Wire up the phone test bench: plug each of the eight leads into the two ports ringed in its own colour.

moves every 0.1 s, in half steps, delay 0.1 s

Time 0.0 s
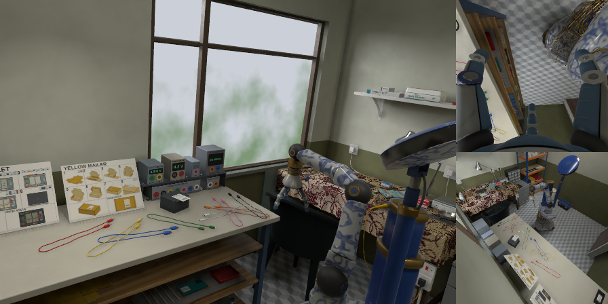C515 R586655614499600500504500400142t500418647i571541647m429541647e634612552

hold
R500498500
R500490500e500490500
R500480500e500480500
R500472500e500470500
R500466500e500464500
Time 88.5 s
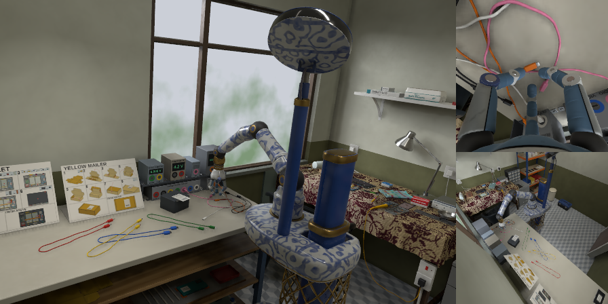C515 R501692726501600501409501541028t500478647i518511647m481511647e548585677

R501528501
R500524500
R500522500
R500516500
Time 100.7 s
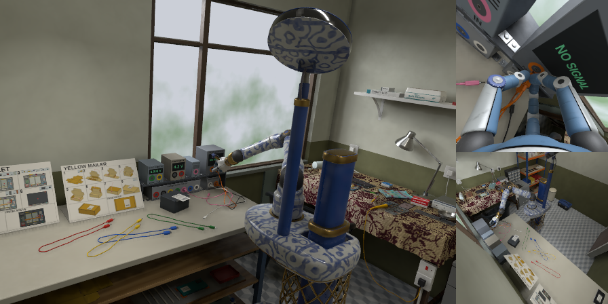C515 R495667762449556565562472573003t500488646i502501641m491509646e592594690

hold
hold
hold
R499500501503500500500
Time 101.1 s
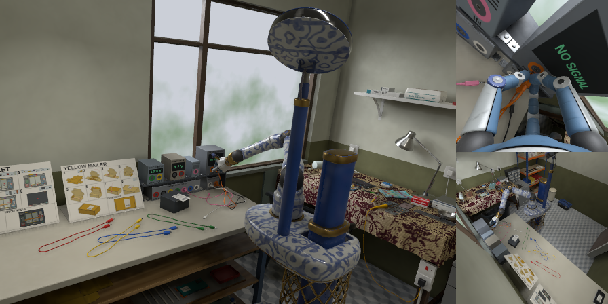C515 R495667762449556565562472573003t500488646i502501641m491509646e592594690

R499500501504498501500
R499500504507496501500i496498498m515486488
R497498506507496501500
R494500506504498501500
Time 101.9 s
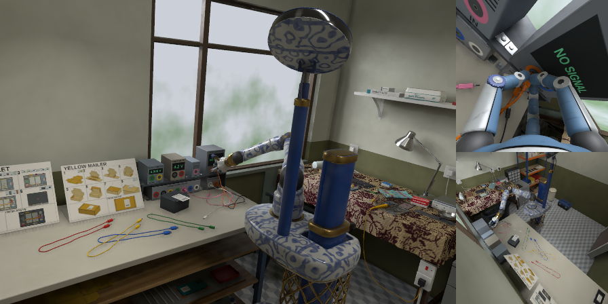C515 R494667764447552567561469573003t500488646i502501641m491509646e593598691

R496500504
hold
hold
hold
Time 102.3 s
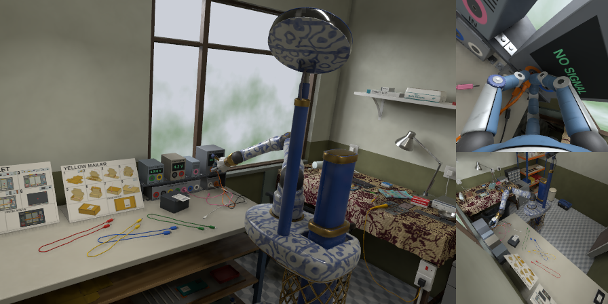C515 R494667764447552566561469573003t500488646i502501641m491509645e592598691

hold
hold
hold
R497500506500498500500
R497500506500494500500t499514492i494497496m517484486
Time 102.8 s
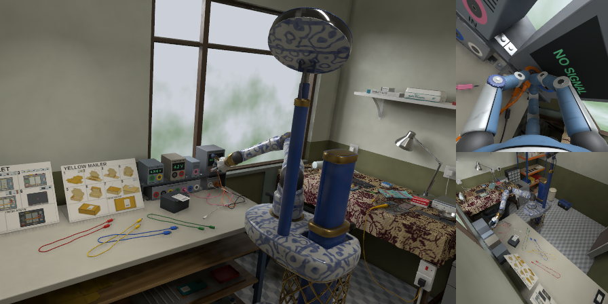C515 R494667764447552566560469573003t500488646i502501641m491509645e592598691

R499500507501494501500t499515492
R497502508501494501500t499515492
Rt499515492
R496502507500500500500
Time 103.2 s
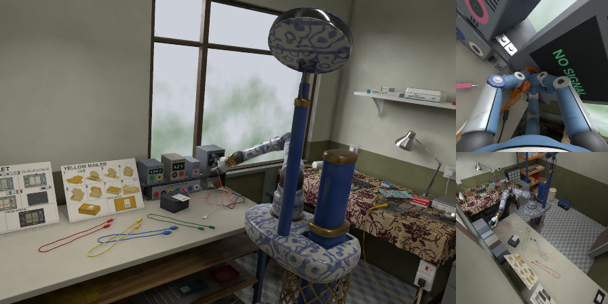C515 R494667765444552564558469575002t500488646i502501641m491509645e593598691

R494502506500504500500
R493502504500510500500
R493502504500512500500
R493502504500510500500
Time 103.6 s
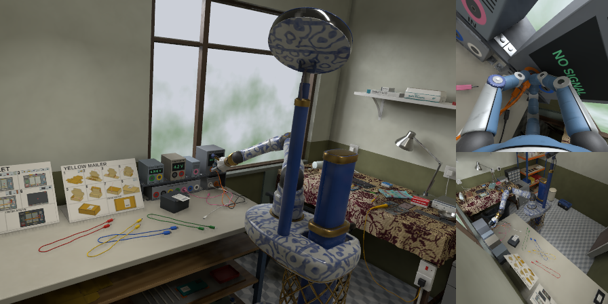C515 R494667765446552566560469574002t500488646i502501641m491509645e592598692

hold
hold
R496502507500496500500
R499502507500494500500
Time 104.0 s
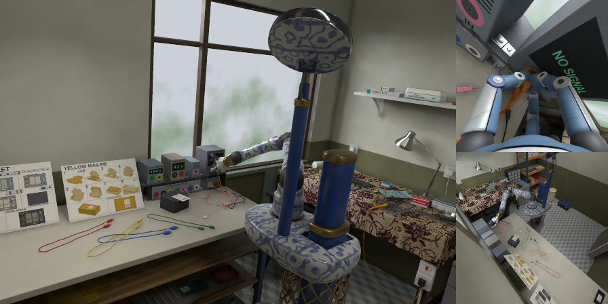C515 R493667765449552568563469571002t500488646i502501641m491509645e591598692

hold
R497500506501498499500
hold
hold
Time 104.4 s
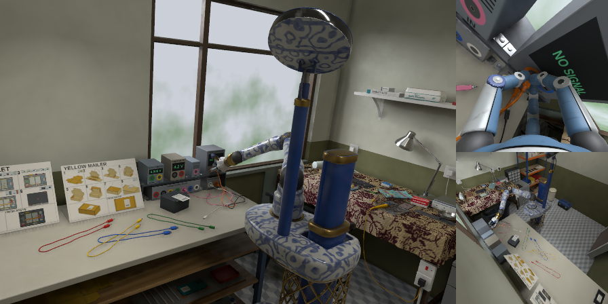C515 R494667765447552567561469573002t500488646i502501641m491509645e591598691

R496502507t499516491i494497497m518482485
Rt499517490i493496496m519482484
R494502508t499517490
Rt499517490
R494502508
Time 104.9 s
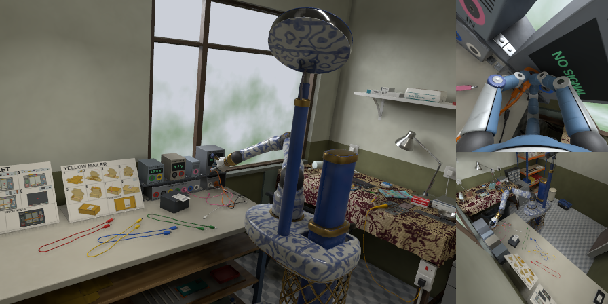C515 R493667765447552567561468573002t500488646i502501641m491509645e591598691

R494502508
R493502510
hold
hold
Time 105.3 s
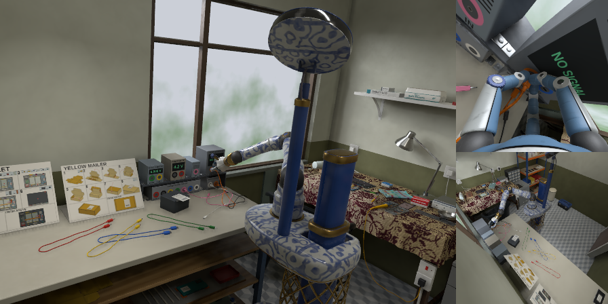C515 R493667765447552567561468573002t500488646i502501641m491509645e591598692

hold
R494502508
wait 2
R496502504t499509496i497499499m510490493
R500502500t500501500i499500500m501500500
R500502500t500499500i501500500m499500500
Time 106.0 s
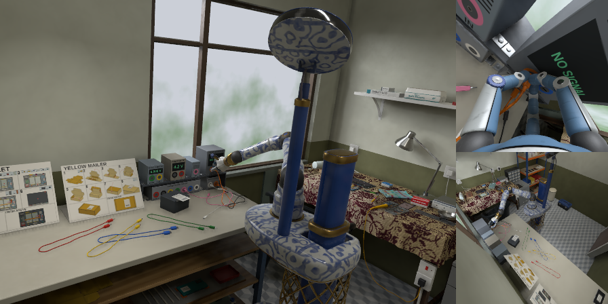C515 R493667765447552567561468573002t500487646i502501641m491509645e591598691

R500500500t500499500i502501500m499500500
R507496493t500498499m499500499
R514490483t500501499i500500499m501499499
R517484477t500496499i505503500m496501499e527490493
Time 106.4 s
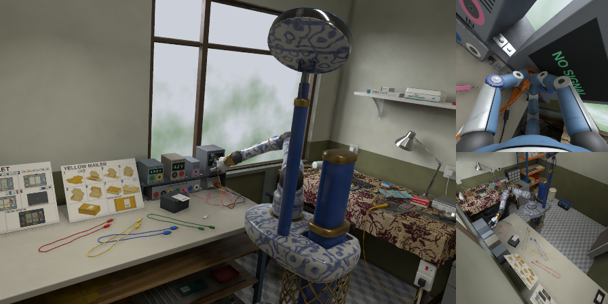C515 R494667765447552567561468573007t500485646i503501641m489510646e592597691

R520482475t500492500i512507503m493502500
R532478467494504497500t500493501i513508505m492502501
R540474460490508493500i511507505
R540486469483512489500i507504503
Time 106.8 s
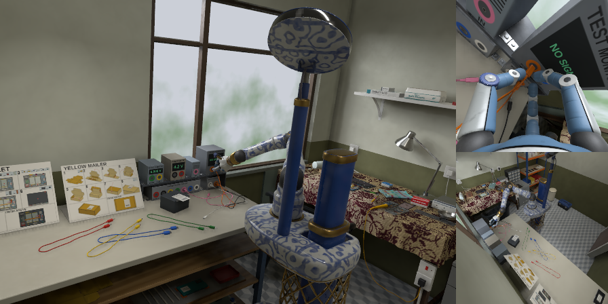C515 R499663759448553567561469573021t500478646i512507643m484511645e597593689

R533502484479516484500m498500501
R528510494476520484500i502502501e452444475
R525510497476520484500
R525510497476520487500
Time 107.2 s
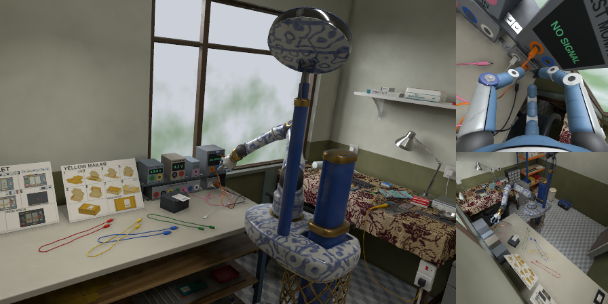C515 R506663754459564564565472570028t500477646i519510646m481512646e592579682

R524510496476520487500i501500500
R527512496476522490500
R528514494479524490500
R533518493482528493500
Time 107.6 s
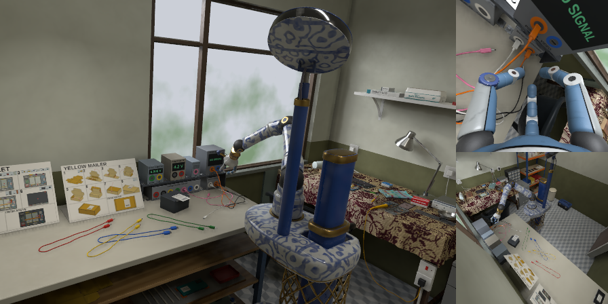C515 R512666753475579556574479563030t500477646i520511647m480511647e586575680

R535520493486532494500
R538520493492534494500
R540520491494534494500
R542520491497534494500
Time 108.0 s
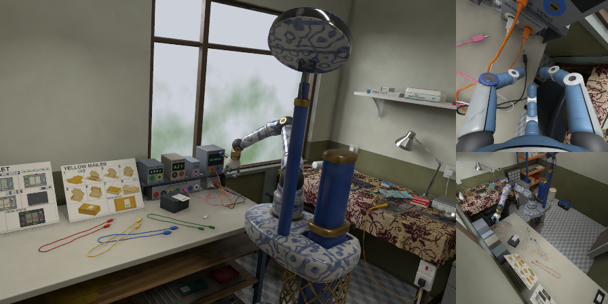C515 R520670752491586551586481547030t500477646i520511647m480511647e584576681

R541520493499534496500
R538520493497534497500
R540520494494534497500
R540520494490534499500
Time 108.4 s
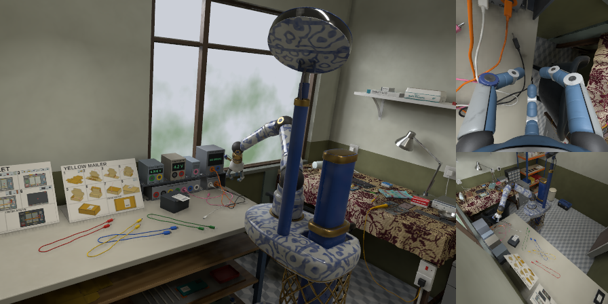C515 R530675750506587549595480524030t500477646i520511647m480511647e581576681

R537520494489532500500
R537520494486530503500
R535518496484530504500
R534516497483530506500
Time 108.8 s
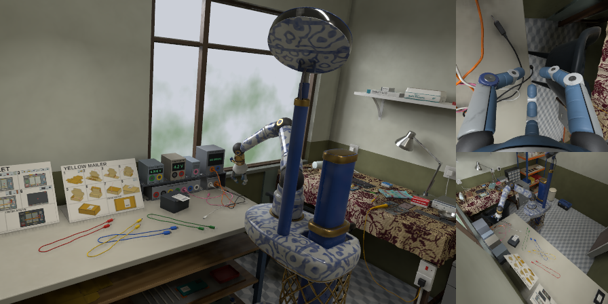C515 R538679749516591539598482502030t500477646i520511647m480511647e582578683

R535518496483528506500
R531522497484524507500
R525526497487522507500
R516528499493514504500
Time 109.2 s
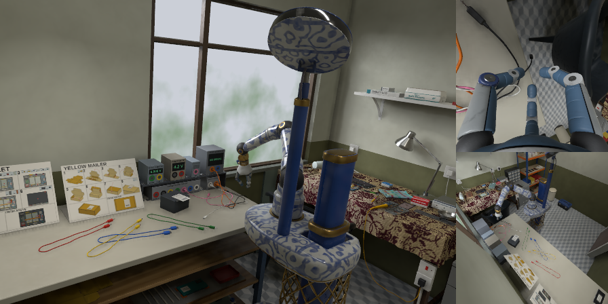C515 R545683748518595526598485486030t500477646i520511647m480511647e586583685

R507528499496506501500
R503516500
R500506500
hold
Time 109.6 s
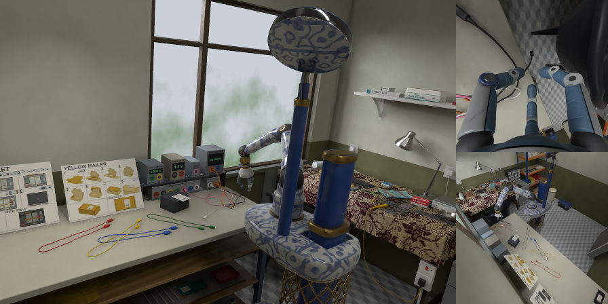C515 R548689747517597519597487478030t500477646i520511647m480511647e587587687

hold
hold
R503504503496500504500t500505500i496498500m504497500
R507508507492500508500
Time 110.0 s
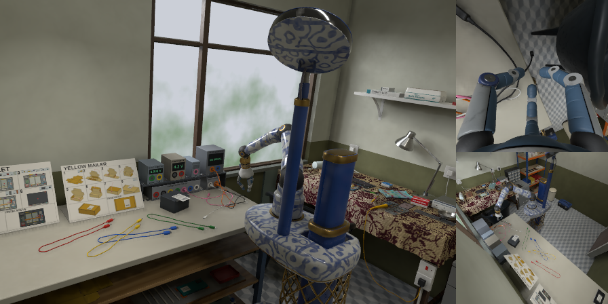C515 R548689747517597519597487478030t500478646i520511647m480511647e587587687

R514514511484502516500i496498500m504498500
R517518514479502521500t500503499i495497498m505497498
R518522518475502523500t500501500i499499500m501500500
R520524520475502523500
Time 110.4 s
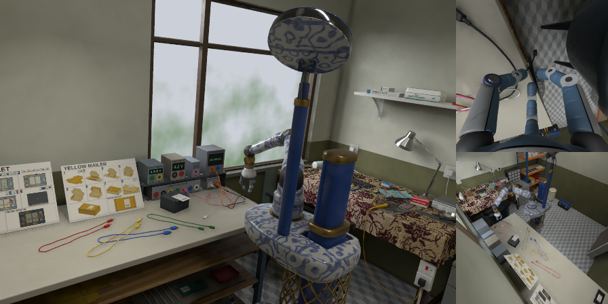C515 R550693749505600506598496478018t500483646i515508646m486508646e593593690

R517524517477500523500
R516522513482500521500
R508524506487502513500
R503526503493502507500
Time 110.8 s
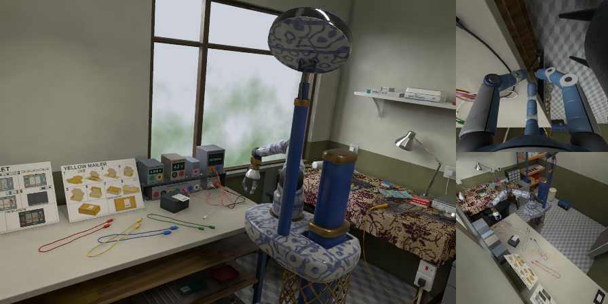C515 R554698752490599490597508477019t500483646i515509647m485509647e598607693

R499526501496500504500
R499526499
R497528497499500501500
R497528497499500501500
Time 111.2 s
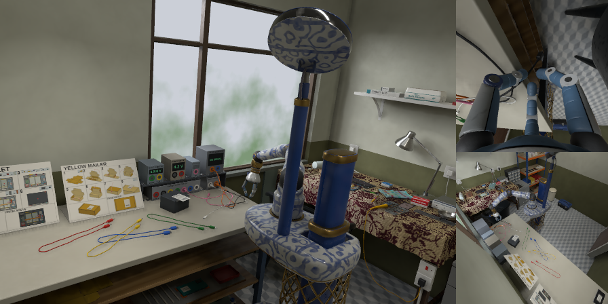C515 R553703752487598486597510477019t500483646i515509647m485509647e598613694

R497524497499500501500
R497522497
R499514499
hold
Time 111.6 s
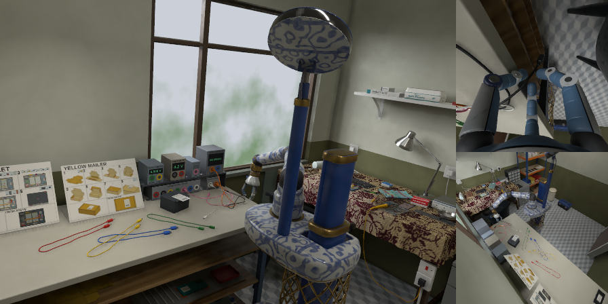C515 R553709752486598485597510477019t500484646i515509647m485509647e597617695

Rt500499500
hold
Rt500502501i498499500m502499500
Rt500503501i496498500m504497500
R500500500t500504500i496498500m504497500
Rt500505500i495498500m505497500
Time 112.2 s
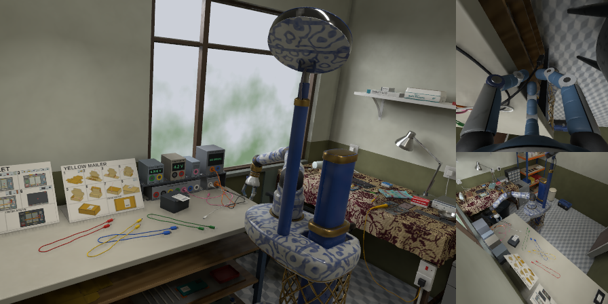C515 R553709751486598485597510477014t500486647i513507647m487507647e597617695

Rt500505500i495498500m505498500
Rt500505500i495497500m505498500
Rt500505500i495497500m505497500
Rt500506499i495497499m506496499
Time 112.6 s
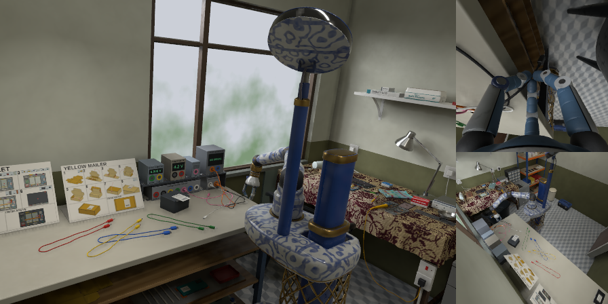C515 R553709752486598485597510477004t500491647i508505647m491506648e597617695

Rt500507499i495497500m507496499
Rt500508498i495497499m507495498
Rt500508498i494496499m503497498
Rt500509495i492495495m510493494
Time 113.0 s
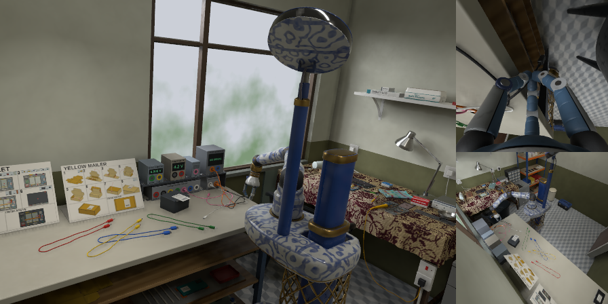C515 R553709752486598485597510477000t500492649i506504648m492505649e597617695

Rt500515491i484490489m518488488
Rt500520488i478487483m525484482
Rt500521488i478486483m526484481
hold
